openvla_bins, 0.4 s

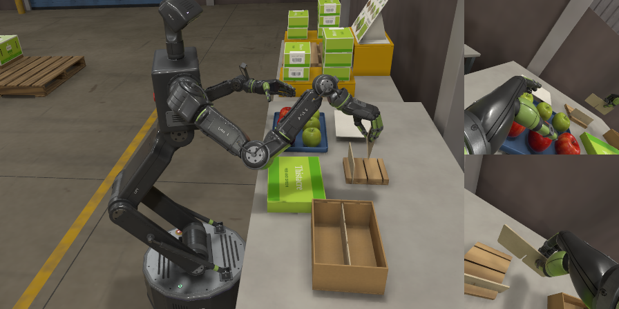R 432 -60 1342, 28 86 42, 93 -12 -36, 0, tips 16 40 124, 22 54 125, 4 53 124, -13 50 121, -27 51 109. L 209 -255 1818, 42 61 -67, -90 39 -22, 96, tips 15 12 123, 21 -106 124, 4 -106 125, -13 -107 122, -28 -104 102. Base. Camera 1693, -5 -86 -50

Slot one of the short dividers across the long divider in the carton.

108 146 90 113 184 112 0 128 128 128 128 128 128 128 128 128 128 128 128 128 128 128 128 128 128 128 128 128 255 128 128 128 128 128 128 128 128 128 128 128 128 128 128 128 128 128 128
